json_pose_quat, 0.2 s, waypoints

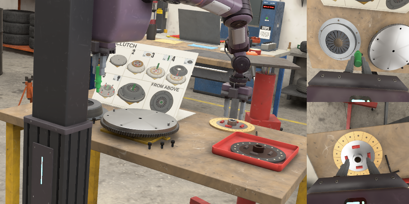R 613 -242 847, 0 0 -100, 0 -100 0, 52. L 275 176 987, 0 0 -100, 1 -100 0, 21. Base. Camera -998 -848 1296, 83 50 -24, 54 -84 9
{"right": {"position": [0.613, -0.242, 0.847], "rotation": [0.001, -1.000, -0.002, 0.000], "gripper": 0.052}, "left": {"position": [0.275, 0.176, 0.987], "rotation": [0.001, 1.000, 0.003, 0.001], "gripper": 0.021}, "base": [0.000, 0.000, 0.000]}

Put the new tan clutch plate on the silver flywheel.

{"right": {"position": [0.613, -0.242, 0.829], "rotation": [0.000, -1.000, -0.002, 0.000]}, "left": {"position": [0.275, 0.175, 0.987], "rotation": [0.002, 1.000, 0.003, 0.001], "gripper": 0.000}}
